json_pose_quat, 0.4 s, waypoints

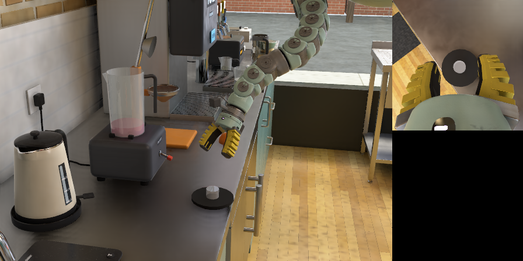R 424 327 154, 33 58 -74, 87 -49 1, 55. Camera 226 1534 663, 19 -92 -35, -98 -21 0
{"arm": {"position": [0.424, 0.327, 0.154], "rotation": [0.177, -0.807, -0.471, -0.310], "gripper": 0.055}}

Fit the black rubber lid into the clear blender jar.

{"arm": {"position": [0.425, 0.326, 0.085], "gripper": 0.054}}
